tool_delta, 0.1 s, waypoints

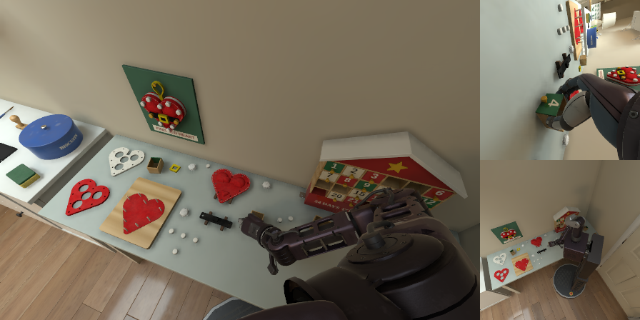R 46 708 278, 19 82 54, -94 0 34, 41, tips 13 12 104, 20 66 105, 6 66 105, -8 34 52, -17 34 47. Base. Head -26 52. Camera 1521, 0 78 62, 100 0 0

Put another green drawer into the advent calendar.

R499500498499500498485t501517497i499490499m500490498r500500497l500500497 B500500500 E501500
